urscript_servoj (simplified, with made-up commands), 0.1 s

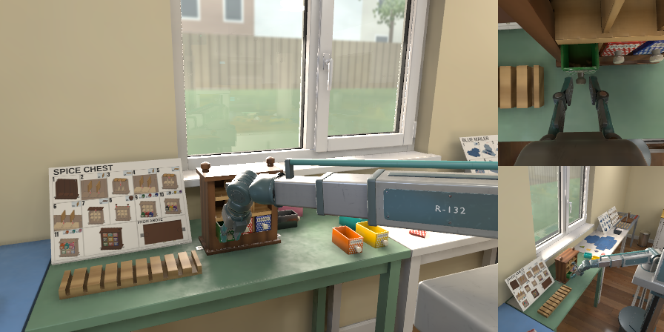R joints -39 84 87 87 -24 -58 46, 673 397 881, 57 1 -82, 2 -100 0, 28. Torso joints 640. Base. Camera -250 652 1318, 92 -31 -23, -32 -95 0
servoj([-0.6756, 1.4726, 0.087, 0.087, -0.4267, -1.0109, 0.7995])
rq_move(179)
set_torso([0.640])
set_base([0.000, 0.000, 0.0000])

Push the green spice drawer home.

servoj([-0.6598, 1.4747, 0.094, 0.094, -0.4186, -1.0063, 0.7816])
